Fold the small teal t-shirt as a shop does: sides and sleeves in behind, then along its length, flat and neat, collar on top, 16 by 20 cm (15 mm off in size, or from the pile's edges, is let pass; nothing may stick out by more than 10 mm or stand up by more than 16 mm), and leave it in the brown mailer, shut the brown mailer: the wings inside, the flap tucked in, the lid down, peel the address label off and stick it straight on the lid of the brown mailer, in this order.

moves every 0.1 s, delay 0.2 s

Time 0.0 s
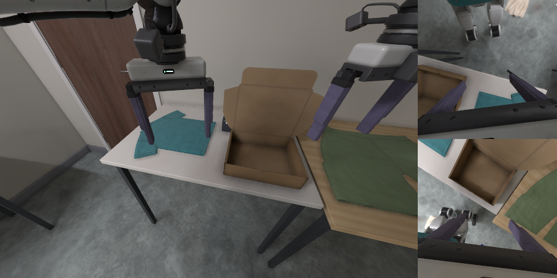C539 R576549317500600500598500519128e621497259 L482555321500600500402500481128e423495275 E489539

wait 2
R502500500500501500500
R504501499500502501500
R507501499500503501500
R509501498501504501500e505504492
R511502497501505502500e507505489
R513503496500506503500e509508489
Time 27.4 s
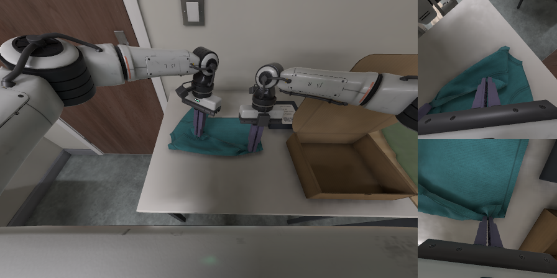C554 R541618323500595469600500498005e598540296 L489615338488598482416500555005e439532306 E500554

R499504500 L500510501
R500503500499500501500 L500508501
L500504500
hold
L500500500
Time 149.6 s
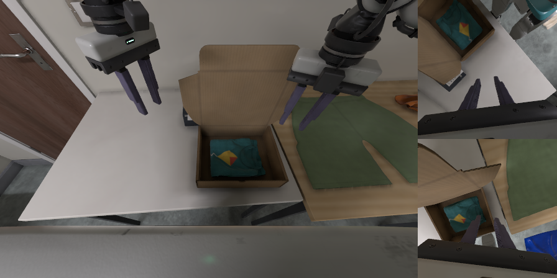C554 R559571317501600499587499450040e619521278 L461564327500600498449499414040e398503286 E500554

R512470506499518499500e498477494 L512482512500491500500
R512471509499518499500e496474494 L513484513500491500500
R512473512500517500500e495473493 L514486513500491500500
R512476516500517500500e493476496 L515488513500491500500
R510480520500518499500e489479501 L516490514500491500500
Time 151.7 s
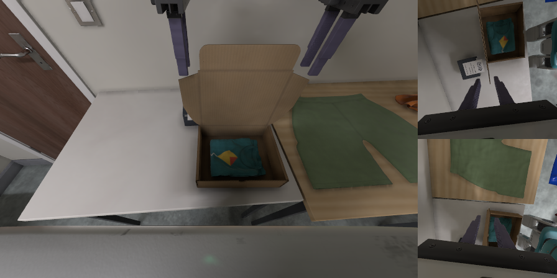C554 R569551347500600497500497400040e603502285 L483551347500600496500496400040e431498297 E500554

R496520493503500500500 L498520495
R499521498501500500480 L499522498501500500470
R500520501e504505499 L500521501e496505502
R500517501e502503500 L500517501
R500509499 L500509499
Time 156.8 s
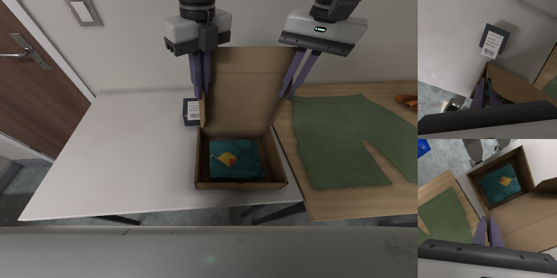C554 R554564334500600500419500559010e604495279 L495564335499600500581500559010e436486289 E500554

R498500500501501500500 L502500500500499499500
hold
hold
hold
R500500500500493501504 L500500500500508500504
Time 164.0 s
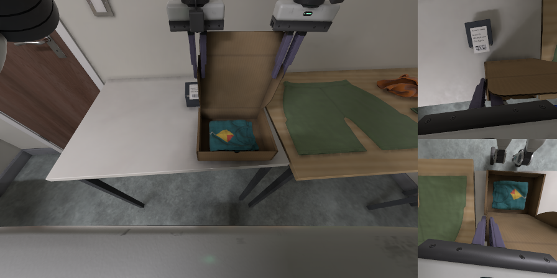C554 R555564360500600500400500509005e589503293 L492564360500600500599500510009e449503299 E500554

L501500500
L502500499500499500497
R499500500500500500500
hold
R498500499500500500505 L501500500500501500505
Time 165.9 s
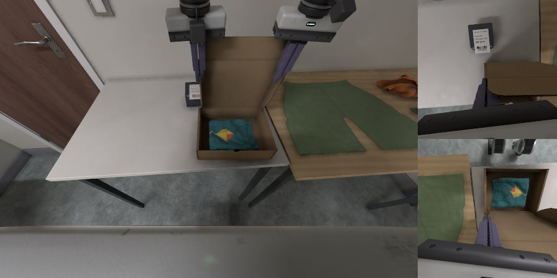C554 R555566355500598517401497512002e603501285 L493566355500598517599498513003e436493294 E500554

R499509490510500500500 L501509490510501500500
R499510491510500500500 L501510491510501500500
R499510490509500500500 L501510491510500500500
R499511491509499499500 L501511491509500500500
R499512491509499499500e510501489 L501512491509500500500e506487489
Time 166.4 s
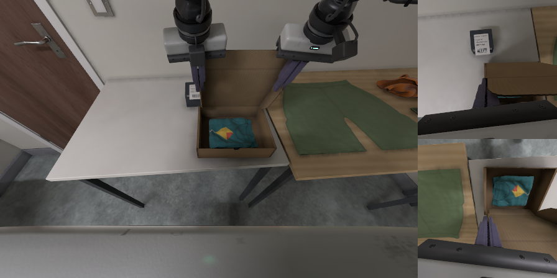C554 R555570349499593537401495511003e613502276 L493570349500593537599495512003e430485288 E500554

R499512491509500500500 L501512491510500500500e509487489
R499513492509500500500 L502513491509500501500e511489492
R499513492508500500500 L502513492508501501500e512491493
R499512492508500499500 L502512492508501500500
R498512492507499499500 L501512492507500500500
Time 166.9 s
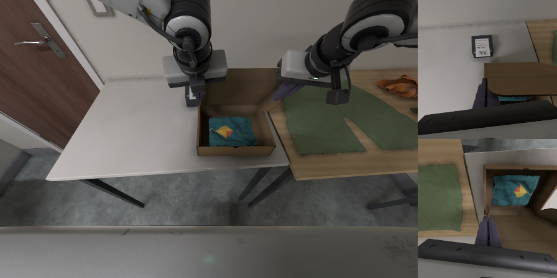C554 R555575345499585553401493510003e619505270 L493575345499585553599493512003e434479283 E500554

R498511493506499500500 L502511492506500500500
R498509494504500500500 L502509493505501500500
R499507495502500499500 L502507495503501500500
hold
hold
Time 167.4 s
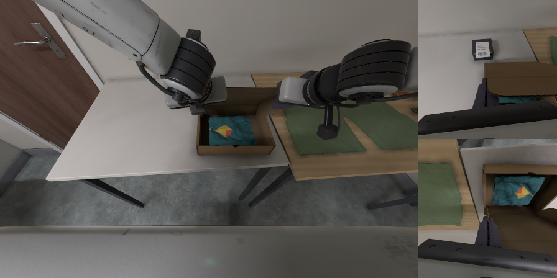C554 R555579341499576565401491509003e622509268 L493579341500576565599492510003e440476280 E500554

hold
R498502500499500500500 L501502499499500500523
L500501499
L500501500
L500499499
L499490492
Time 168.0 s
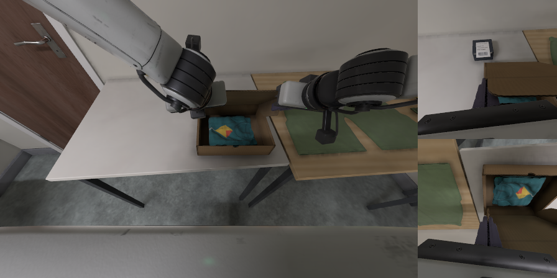C554 R555580341499576565401491509003e622509268 L492579340500576565599492511015e440476281 E500554

L499480484
R501502499 L498476479
L495477480
L488484486
L483492493499500500500e472502498
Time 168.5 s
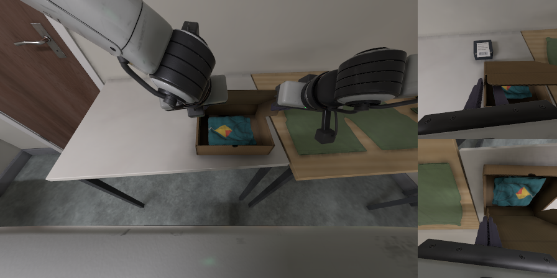C554 R555580341499576565401492508002e622509268 L491570332500576565599491510026e435471273 E500554

L485497498496500495500
R500501501499500500500 L491499500493500489500
L495500500491500486500
L496500500491500486500
L495499501491500486500
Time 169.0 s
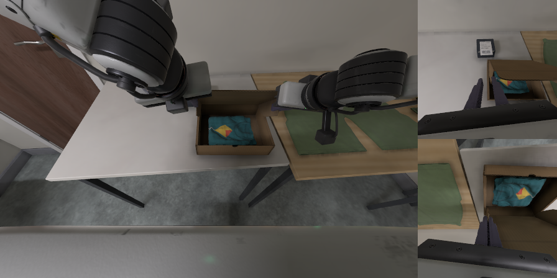C554 R555580341499576565401492508002e622509268 L485567330508580559598482511026e416475273 E500554

L494499500491500486503
L494499500491500486500
L494498500491500487500
L494498500491500487500
L494497501492500486500
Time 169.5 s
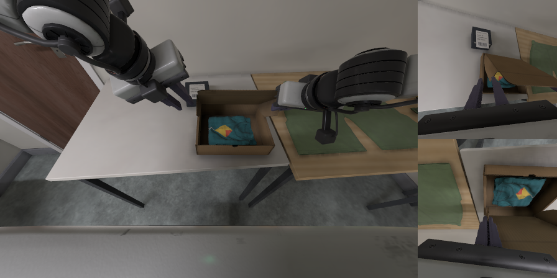C554 R555580341499576565401492508002e622509268 L482567330532584543589457517026e395487271 E500554

L494497500492500486500
L494496500491500486500
L495495500491500486500
L496495500491500486500
L497494500491500487500
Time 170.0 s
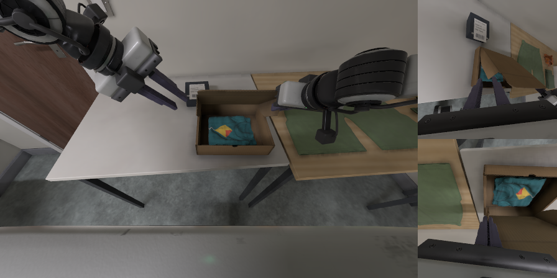C554 R555580341499576565401492508002e622508268 L479564330554578530575439525029e381502268 E500554

L498493500491500487500
R500502500 L501493501491500486500
L502493501491500486500
L504494500491500486500
L505495500491500486500
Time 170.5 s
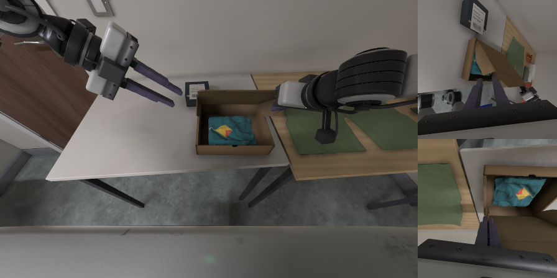C554 R555580341499576565401492508002e622509268 L478561330573566518557427537029e375513266 E500554

L506496501492500486500
L507496500492500486500
L507497500491500486500e499513503
L506497501491500486500
L507498500491500486500
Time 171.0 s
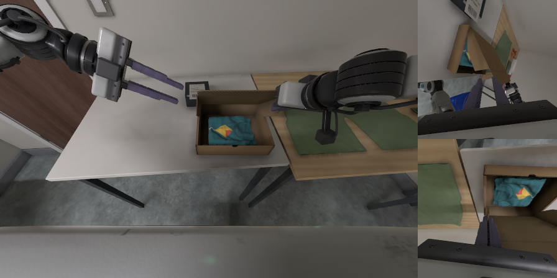C554 R555580341499576565401492508002e622509268 L481558330587549509539422548029e374522267 E500554

L506499500491500486500
L506499500492500486500
L506499500492500486500
L506499500491500486500
L505499500491500486500
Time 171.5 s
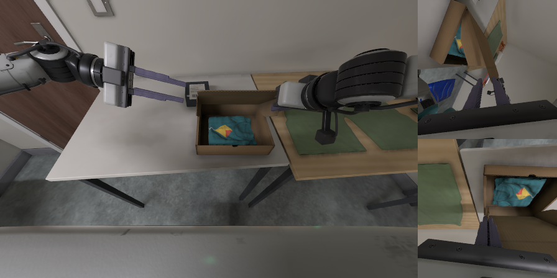C554 R555580341499576565401492508002e622509268 L485557330597523502516424562029e374531270 E500554

L505499500491500486500
L504500501492500487500
L503500500495500492500
L501500500
hold
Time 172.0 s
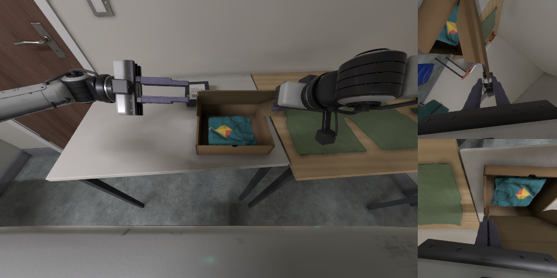C554 R555580341499576565401492508002e622509268 L487557330600501501500431573029e375540271 E500554

L500501500500500500500
hold
hold
L510500497501500500496
L519499494501500500492
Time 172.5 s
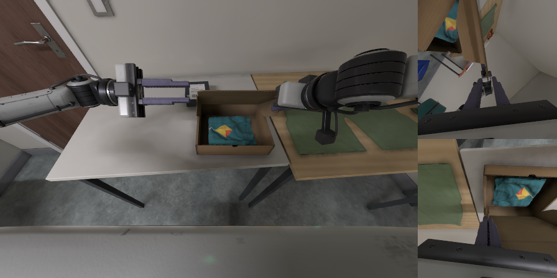C554 R555580341499576565401492508002e622509268 L487557330600500501500432573029e375540272 E500554

L523499495
L520500499
L515500500500500500492
L510500500
L505500500500500500494
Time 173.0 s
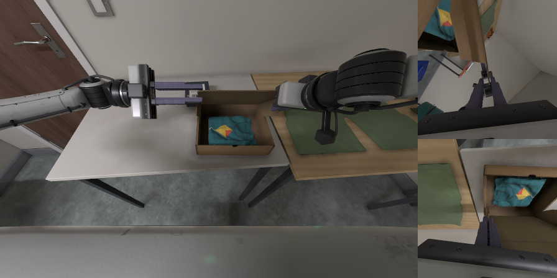C554 R555580341499576565401492508002e622509268 L498557328600500501500431572013e378542276 E500554

hold
L500501500500500500497
hold
hold
hold
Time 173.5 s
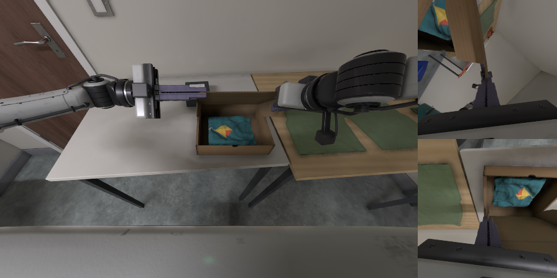C554 R555580341499576565401492508002e622509268 L499556328600500501499431572002e379542276 E500554

hold
R501499501499500500523
hold
R502499500
R503497499
R501490492
R500482485
R501478482
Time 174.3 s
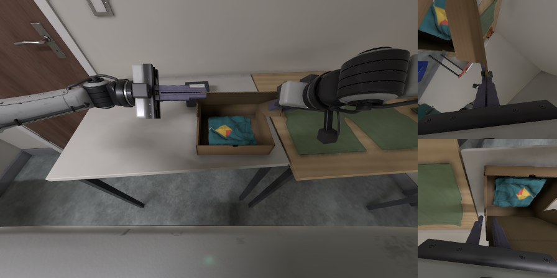C554 R555578339499577564401492508025e623508266 L499557328600500501499431572002e379542276 E500554

R504480483e507494483
R513486488
R522492494
R529497497
R530498499e517529474
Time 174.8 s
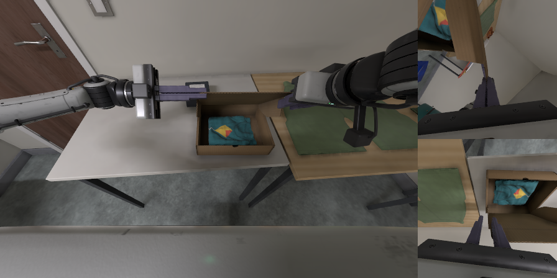C554 R559569332499577564401492508025e629510256 L499557328600500501499431572002e379542276 E500554

R520499500
hold
hold
hold
R502501507499500500508 L500504498505500500500
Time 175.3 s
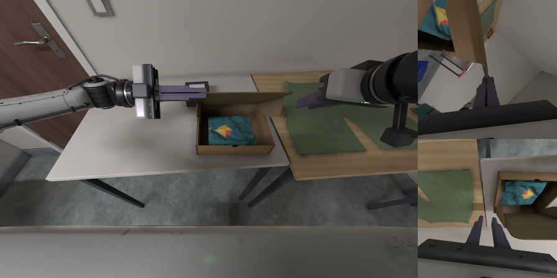C554 R569568332499577564401492508025e634518248 L499557328600500501500431572002e379542276 E500554

R504501514498500499516 L500508494511500500500
R504502518497499499500 L500510493514500500500e498506496
R503502519497499500524 L500509493515500500500e498506496
R502504521498499500500 L500510493516500500500e497506495
R500504521498499499515 L500511493517500500500
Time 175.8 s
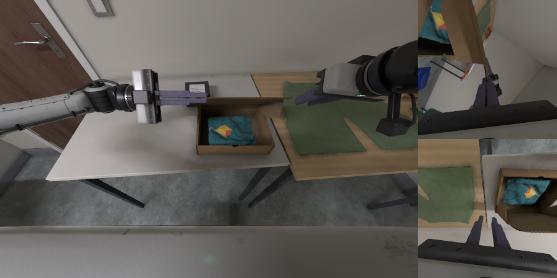C554 R571569338499579561401493507031e632516252 L499560326600500501500420560002e378544274 E500554

R499504522497500499500 L500511493518500500500
R498505524497500500508 L500511493518500500500
R497507524498499500500 L500511494518500500500
R495507524498499499507 L500512494519500500500
R492508524498499499500 L500513494519500500500
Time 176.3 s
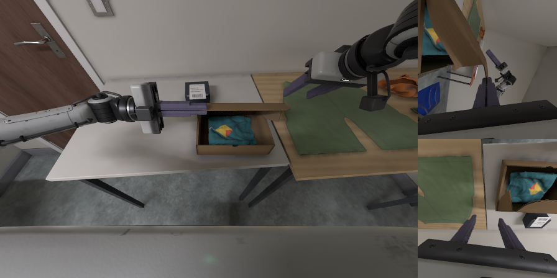C554 R570572350499582557400494507065e626511262 L499566322600500501500406533002e377549272 E500554

R490508524498499500508e483493522 L500513495520500500500
R488508523498499500500 L500513495520500500500
R486508523498499500508 L500513495520500500500
R484510521498499499500 L500514496520500500500
R483510520498499499504 L500514497520500500500
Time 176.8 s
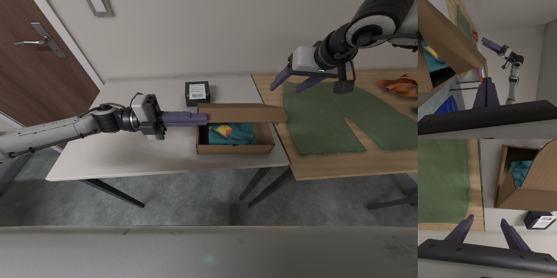C554 R565576363499585553400495505088e617508275 L499572319600500501500400499002e377555269 E500554

R480510519497499500500 L500513497520500500500
R479510518 L500513498520500500500
R478511516498499499500 L500514499520500500500
R478510514498499499500 L500514499520499500500e502508497
R476510512498499500500 L499513499519499500500
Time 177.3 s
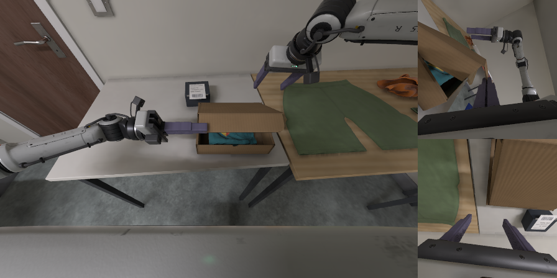C554 R555582373499587549400496504092e604509287 L499580317600500500500407464002e378561267 E500554

R476510511498499500500 L499513500519500500500
R476510509497499499500 L500512501519500500500
R476510507 L500512501519500500500
R476510506498499500500 L500511502518500500500
R476510505497499500500 L500511502518500500500
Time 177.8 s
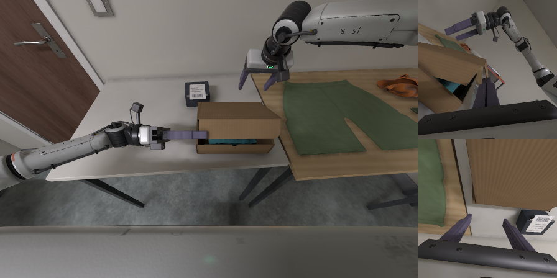C554 R542587379499590544400498502092e591512296 L499587317600500501500425434002e380566266 E500554

R477510504 L500510502518500500500
R478510503498500499500e477503508 L500510502517500500500
R479509502497499499500 L500509503516499500500
R480510501 L500509502516499500500
R482511500498499500500 L500507504515500500500
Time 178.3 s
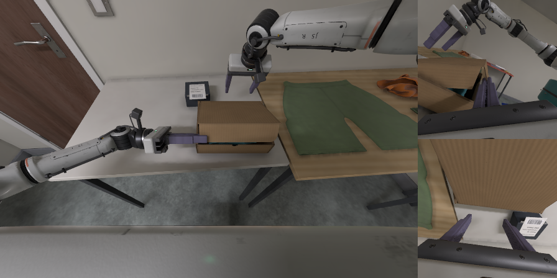C554 R529593381500592540400499501092e579516302 L499593318600500500500450414002e382572265 E500554

R484510500497499500500 L500507503513500500500
R486510500497499500500 L500504502508500500500
R488509499498499500500
R493506499
R497502500 L500500500501500500500
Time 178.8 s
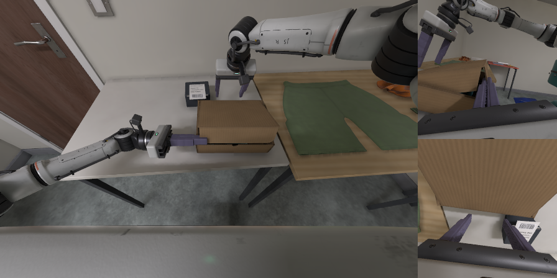C554 R520598381499594535400500499092e570520304 L499596319600500501500468405002e384574265 E500554

hold
R500500500
hold
hold
R500510501
R500519503
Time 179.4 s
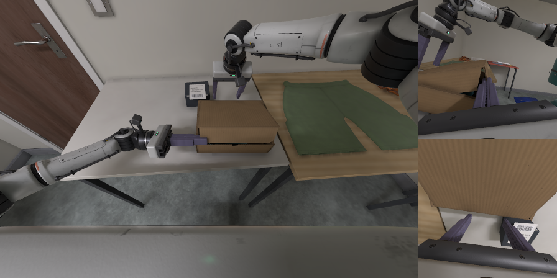C554 R519600381499594534400499499092e570520304 L499596319600500501500469405002e384574265 E500554

R500522504
R501518504 L500500500501500500510
R501513502500500499500 L500500500501500500507
R500507500 L500500499500500500513
R499503500
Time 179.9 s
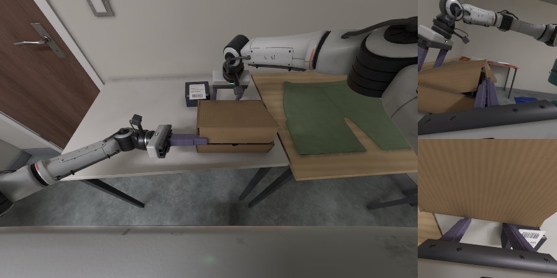C554 R519609383500594534400500499092e568526305 L498596319600500500500469405002e384574265 E500554

L500500498501499500512
L500499497
R500501499 L500499496500500500509
L500499496
L500499495500500500510
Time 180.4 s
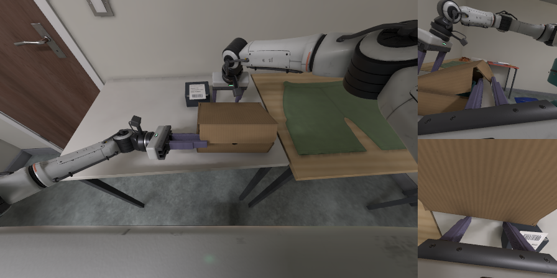C554 R519610383500594534400500499092e567526305 L499595318600500501501469405034e383574263 E500554

L500498495
L500498495500500500504
L500498494
L500498494
L500498496
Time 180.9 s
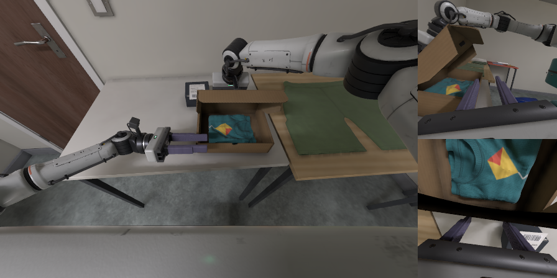C554 R519610383500594534400500499092e567526305 L499594315600500501501469405048e381573262 E500554

L501499497
hold
L500500500
hold
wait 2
L492495499502500500496
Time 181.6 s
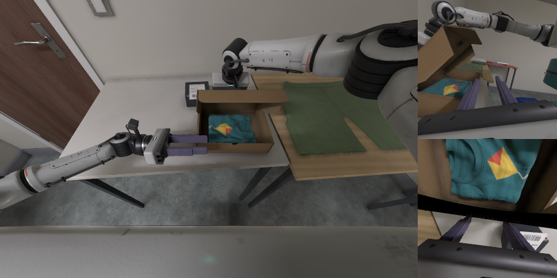C554 R519610383500594534400500499092e567526305 L499594313600500501501469405048e381573261 E500554

L483489498503500500492
L479484498504500500500
L480480500504500500500e486482493
L482476503504500500496
L483472505503500500492
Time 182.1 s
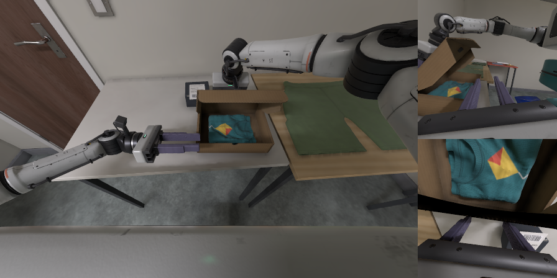C554 R519609383500594534400500499092e567526305 L490586313600500501501475403036e376567258 E500554

L485469508503500500500
L488467510504500500496
L492466513504500500500
L496466516504500500500
L504467520504499500500
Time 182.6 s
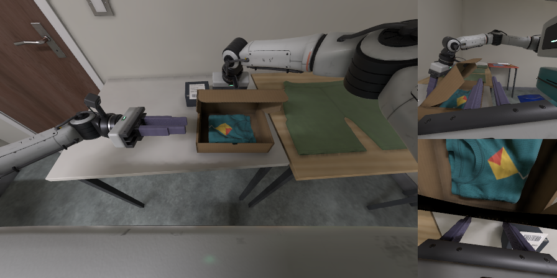C554 R519609382500594534400500499092e567526305 L483570318600501501502481402028e372559257 E500554

L512470521504499499500
L520476521504500499500
L526482520503500500500
L531489518503499500500e517500526
L533494515504499500500
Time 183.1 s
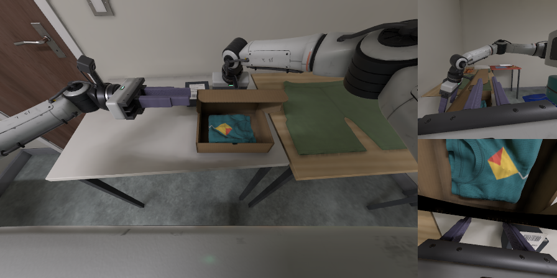C554 R519609382500594534400500499092e567526305 L491556328600500502502488401028e377558268 E500554

L534498512504499500500
L533500509504499500500
L531502506504499500500
L529502505504499500500
L526502504504499500500
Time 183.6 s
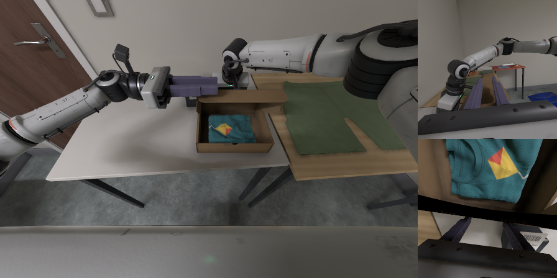C554 R519610382500594534400500499092e567526305 L509555334600500503503495400028e388561280 E500554

L522501503503499500500
L513501501
hold
hold
hold
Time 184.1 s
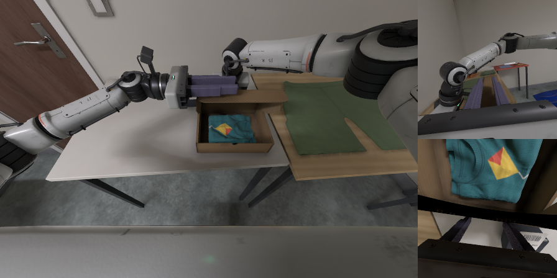C554 R519610382500594534400500499092e567526305 L518555336600500504504500400028e394562285 E500554

hold
L500506501501500500504
L500511501501500500514
L500513499503500500500
L500513496506500500526
L500514494508500501500
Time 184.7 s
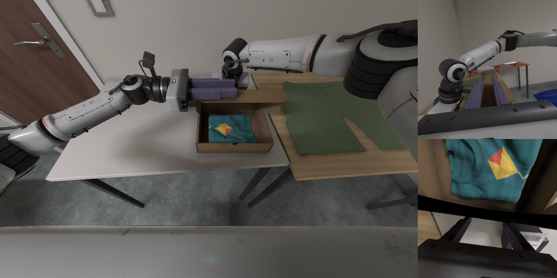C554 R519610382500594534400500499092e567526305 L518559336600500504504502400028e394564284 E500554

L500514493510500501515
L500516493512500500500
L500518493511500500505
L500521493508500500500
L500522494504500500500e500509493
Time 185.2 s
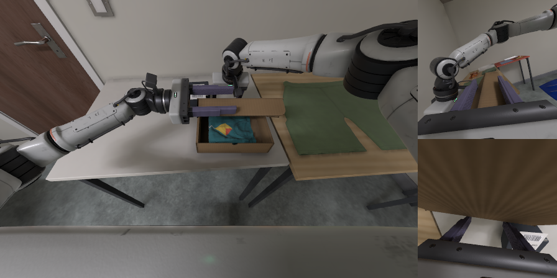C554 R519610383500594534400500499092e567526305 L518568332600500504503522402067e394571280 E500554

L500523495502500500500e500509493
L500524496503500501500
L500524496504500501500
L500522497504499501500
L500520499505499500500
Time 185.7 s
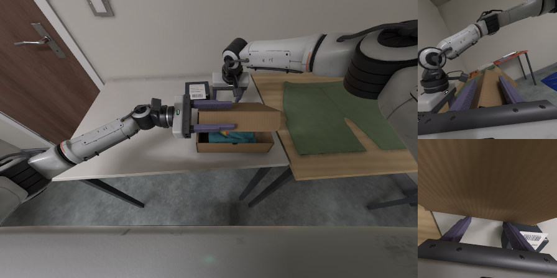C554 R519610383500594534400500499092e567526305 L518581328600500503503528404067e395577276 E500554

L500518501507500500500
L499516504506500501500
L499513506505499501500
L499510507504499500500
L499508509503499500497
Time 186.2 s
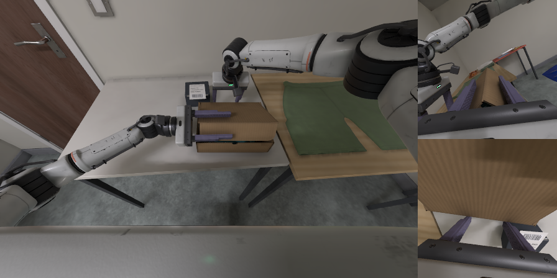C554 R519609383500594535400500500092e567526305 L518588328600500503502536407067e398582273 E500554

L499506510502499500508
L499504510
L500502509
L499501508500499500490
L499500506
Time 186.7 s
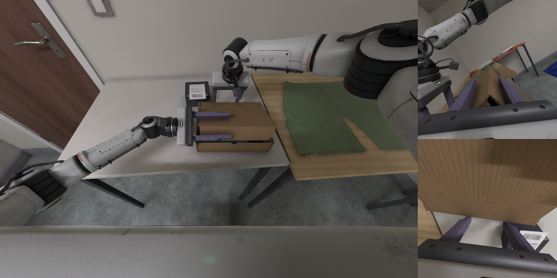C554 R519609383500594535400500499092e567526305 L518591331600500502502539408066e400583274 E500554

hold
hold
hold
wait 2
L499499504500498500504
L499500503500498500500
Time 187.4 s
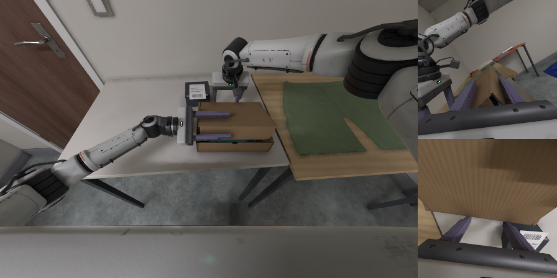C554 R519609383500594535400500499092e567526305 L518591331600500502502539408058e401583275 E500554

hold
hold
hold
L500502502500499500492
L500505501
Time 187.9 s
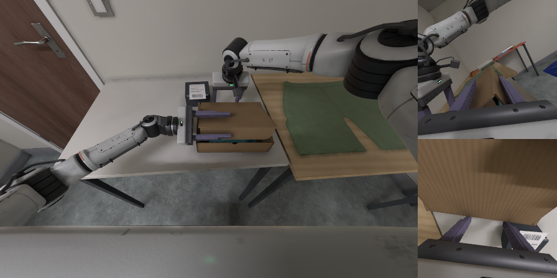C554 R519609383500594535400500499092e567526305 L518591331600500502502539408067e401583275 E500554

L500509501
L499510502500499500496
L499511502
L499510502498498499500
L499507502
